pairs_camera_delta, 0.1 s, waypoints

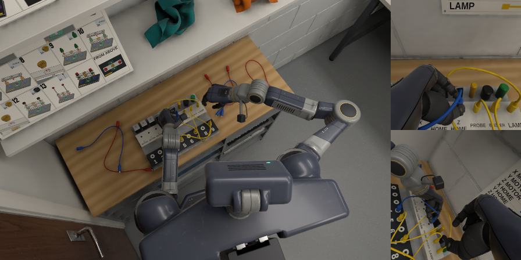R 59 -100 1284, -24 26 94, -94 -28 -16, 12, tips 15 28 124, 15 66 125, 6 44 75, -10 40 66, -22 39 59. L -88 -71 1461, 40 -16 90, 73 65 -21, 2, tips 15 -35 125, 16 -59 126, 7 -45 63, -10 -43 56, -22 -42 52. Base. Camera 1444, 1 -32 -95

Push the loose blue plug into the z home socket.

R: position x=+1 y=+0 z=-1 rotation rx=-0.2 ry=+0.0 rz=+0.0 grip=+1 thumb thumb_x=+0 thumb_y=-1 thumb_z=+0 index index_x=+0 index_y=+1 index_z=+0 middle middle_x=-1 middle_y=+0 middle_z=+1 ring ring_x=+0 ring_y=+0 ring_z=+0 little little_x=+0 little_y=+0 little_z=+0 | L: position x=+0 y=+2 z=+6 rotation rx=-0.8 ry=-1.5 rz=+0.5 grip=-2 thumb thumb_x=+1 thumb_y=-9 thumb_z=-2 index index_x=+1 index_y=+9 index_z=-3 middle middle_x=+0 middle_y=+0 middle_z=+0 ring ring_x=+0 ring_y=+0 ring_z=+0 little little_x=+1 little_y=+1 little_z=+1 | base forward=+0 left=+0 turn_left=+0.0
